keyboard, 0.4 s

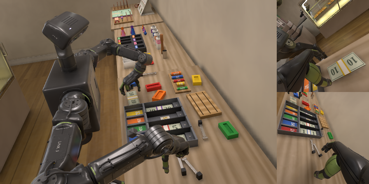R 38 662 582, 1 100 -1, 52 0 85, 77, tips 15 1 124, 24 92 126, 6 93 125, -10 41 66, -22 39 59. L -137 754 1216, 0 100 0, 98 0 20, 78, tips 15 0 124, 23 -93 126, 6 -93 125, -10 -40 66, -21 -39 60. Base. Camera 847, -7 53 84, 99 12 0

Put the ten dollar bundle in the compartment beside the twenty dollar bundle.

R> d2 f2 s3 x1 L> d1 r1 s3 B 0 2 -0.5
